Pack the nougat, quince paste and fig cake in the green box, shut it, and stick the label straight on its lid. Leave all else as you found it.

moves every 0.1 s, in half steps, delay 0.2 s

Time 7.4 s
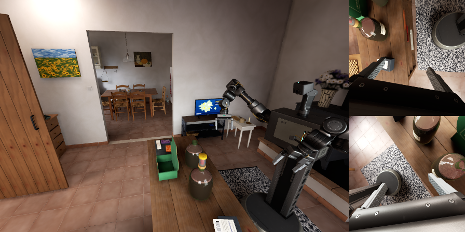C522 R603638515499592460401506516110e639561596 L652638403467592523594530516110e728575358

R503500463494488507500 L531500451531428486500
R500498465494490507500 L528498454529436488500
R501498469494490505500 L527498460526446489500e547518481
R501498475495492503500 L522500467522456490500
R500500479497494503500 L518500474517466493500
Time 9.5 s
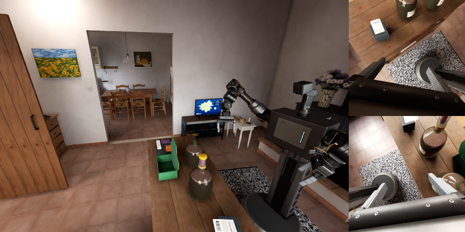C522 R603638510496588453400500508110e640561596 L655638392463588529562500578110e737585349

L499498502 B500500452
B500500447
B500500442
L499500502 B500500437
R501500502 B500500433
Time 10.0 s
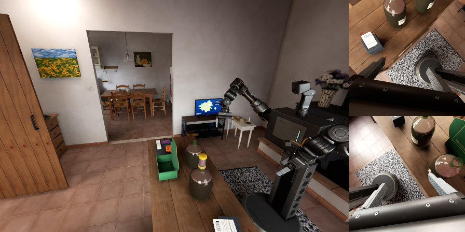C522 R607638535488588455403500525110e659561613 L637638410469588535575500566110e710585352

B500500428
B500500425
B500500422
R502500501500502500500 B500500418
L500500500 B500500415
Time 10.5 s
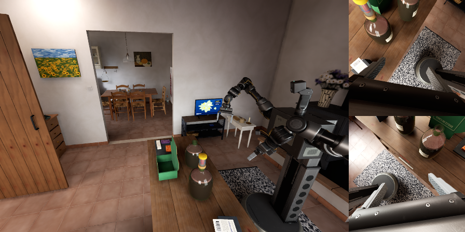C522 R619638566478588459412500547110e690561632 L618638437478588541588500547110e673585366

B500500414
B500500413
R500498500 B500500411
B500500411
L502498501 B500500411
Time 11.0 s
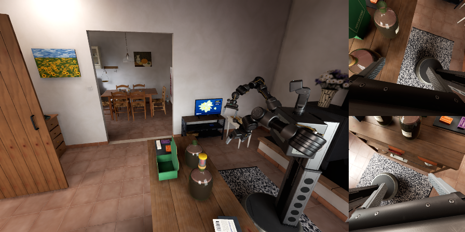C522 R644638602466588468431500572110e733561642 L604638479492588546598500518110e634585396

R502500501 B500500411
B500500411
B500500414
B500500415
B500500418
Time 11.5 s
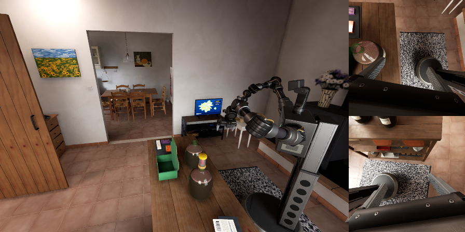C522 R681638629458588480457500590110e778561639 L605638525507588546599500486110e606585436

B500500422
B500500425
B500500428
B500500432
B500500438
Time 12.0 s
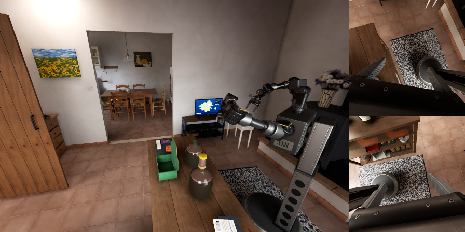C522 R720638642454588493485500599110e815561624 L617638564519588543591500458110e593585477

R498500499 L499500498 B500500442
B500500447
B500500452
R499498498 B500500459
B500500465
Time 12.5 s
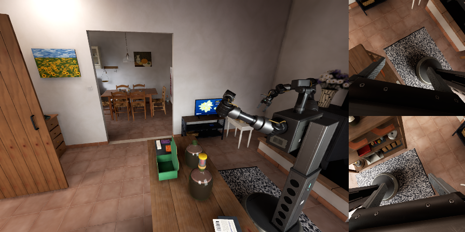C522 R752638644453588504508500600110e838561608 L634638591529588537579500439110e591585508

R498500499 B500500472
R498500499500498500500 L499500498 B500500478
B500500484
R498500499 L497500497 B500500491
hold
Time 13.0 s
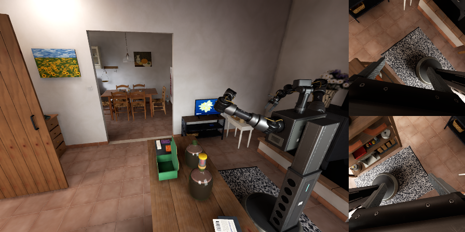C522 R765638642454588507516500599110e848561598 L643638601532588534573500432110e593585523

L498500499
hold
hold
hold
hold
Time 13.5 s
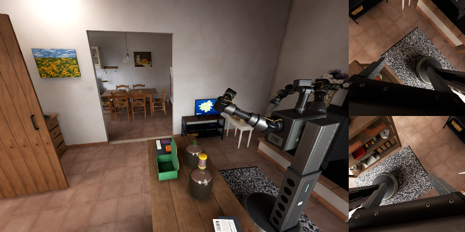C522 R766638642454588508517500599110e848561598 L644638602532588534572500431110e593585524

B502500500
B507500501
B514500501
B520500502
B526500503
B532500504
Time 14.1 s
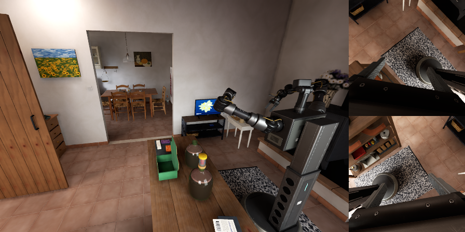C522 R765638645454588508517500599110e846561602 L642637604532588534572500431110e591585528

B538500505
B544500506
B549500507
B554500507
B558500507
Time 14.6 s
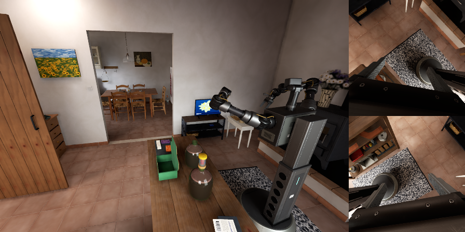C522 R755638666454588507515500599110e838561623 L634638623532588535574500432110e584585544

B561501507
B565501508
B569501508
B571500507
B574501508
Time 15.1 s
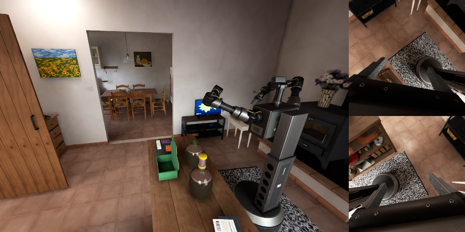C522 R740638697453588506512500599110e824561657 L620638651531588536576500435110e572585571

B576501509
B577501509
B577500507
B576501508
B578501510
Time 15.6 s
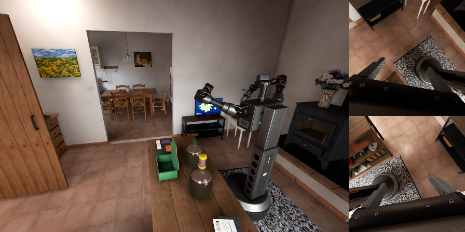C522 R723638731453588504510500600110e807561696 L604638681530588536577500437110e558585602

B576501509
B574500507
B572500508
B570501509
B568501509
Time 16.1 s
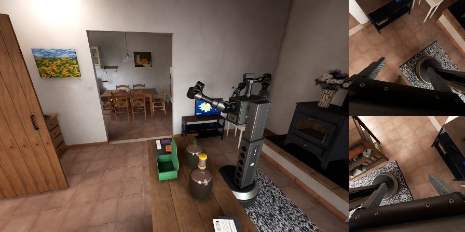C522 R701638771453588503506500600110e788561735 L584638717529588537579500439110e542585634

B563500507
B560500505
B555500507
B551500507
B545500506
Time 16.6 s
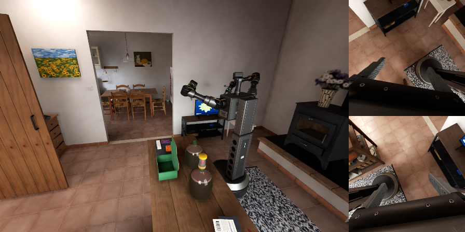C522 R683638800453588501503500600110e771561767 L567638744527588538581500441110e528585659

B540500505
B535500505
B530500504
B524500503
B517500502
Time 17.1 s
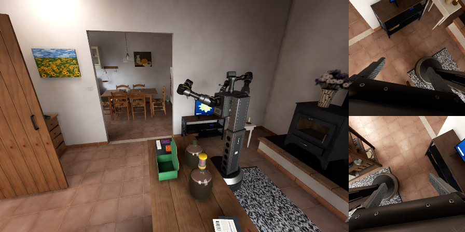C522 R673638817453588501502500600110e760561787 L558638759527588538582500443110e519585674

B510500501
hold
B502500501
B504500503
B509500506
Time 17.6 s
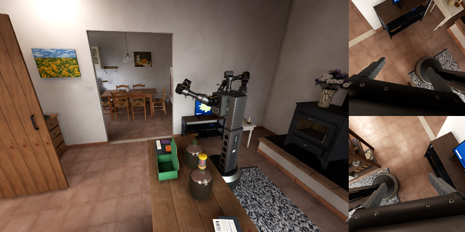C522 R669638823453588501501500600110e757561792 L554638763527588539582500443110e516585678

B512500509
B516500512
B519500515
B522501517
B526501520
